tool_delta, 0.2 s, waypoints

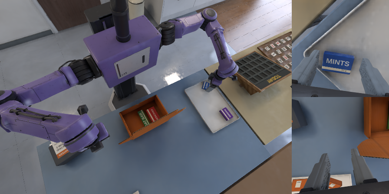R -159 547 41, -3 100 -1, 85 3 53, 40. L 467 799 419, 0 100 1, -39 0 -92, 76. Base. Camera 835, 3 93 38, 100 -4 0

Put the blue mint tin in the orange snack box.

R500500500500499500500 L500499515500500500500 B500500500
